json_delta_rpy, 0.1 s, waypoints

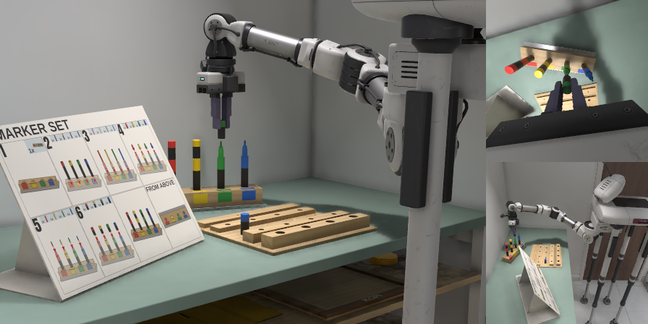R 857 -60 199, -2 1 -100, -1 -100 -1, 17. Base. Camera -597 1136 429, 74 -65 -17, -66 -75 1

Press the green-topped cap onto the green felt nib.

{"arm": {"position": {"x": -0.2, "y": 0.6, "z": 0.1}, "rotation": {"roll": 0.0, "pitch": -0.1, "yaw": -0.1}, "grip": 0.00}, "base": {"forward": -0.4, "left": -0.4, "turn_left": 0.0}}
